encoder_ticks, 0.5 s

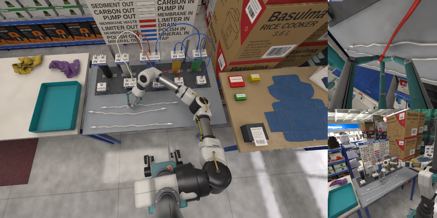R joints 76 14 -68 69 -85 81 6, 567 169 819, -23 53 -82, -76 -62 -19, 6, tips 0 -15 199, 4 4 196, -6 4 197. Torso joints 242. Base. Camera 157 -12 1739, 35 -6 -93, -16 -99 0
2913,2207,1276,2831,1085,2971,2113,6,0,-15,199,4,4,196,-6,4,197,242,0,0,2048

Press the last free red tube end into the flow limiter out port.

2928,2349,1293,3017,996,2905,1981,13,0,12,188,2,-12,193,3,-15,190,242,0,0,2048
